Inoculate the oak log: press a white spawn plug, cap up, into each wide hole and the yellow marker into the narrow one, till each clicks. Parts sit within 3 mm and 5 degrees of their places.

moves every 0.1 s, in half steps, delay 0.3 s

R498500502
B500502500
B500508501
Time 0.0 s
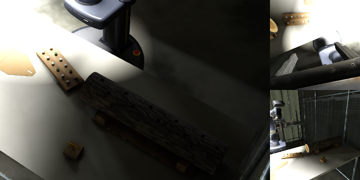C555 R435789580500600500423499564110e455745661

B499517502
B499526503
B499534504
B498541505
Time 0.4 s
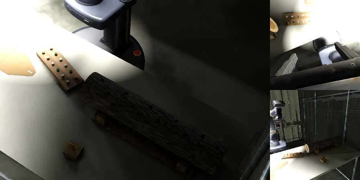C555 R436789579500600500423500563110e456745660

B498548506
R502498500 B498554507
B497558507
B497562507
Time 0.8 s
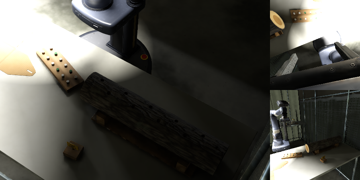C555 R451789569500600500422500562110e468745652

B497566508
B497568509
B497570509
B497569508
